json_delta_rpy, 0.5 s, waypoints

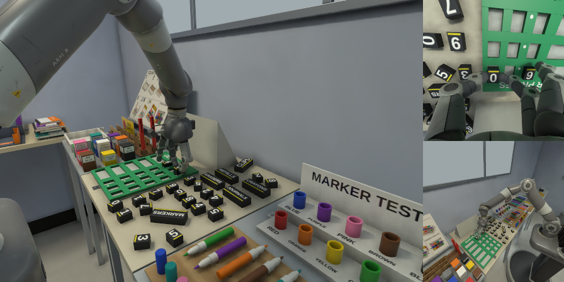R 615 242 900, 1 9 -100, 12 99 9, 21, tips 0 -24 175, 30 94 176, 0 21 178, -30 99 175. Base. Camera 152 -437 1253, 64 70 -32, 73 -68 -3

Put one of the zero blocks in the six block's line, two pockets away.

{"arm": {"position": {"x": -0.5, "y": -0.3, "z": -7.1}, "grip": 0.04, "thumb": {"thumb_x": 0.0, "thumb_y": 5.2, "thumb_z": -1.4}, "index": {"index_x": 0.0, "index_y": 0.9, "index_z": 0.0}, "middle": {"middle_x": 0.0, "middle_y": -8.9, "middle_z": -3.0}, "ring": {"ring_x": 0.0, "ring_y": -4.0, "ring_z": 2.0}}}
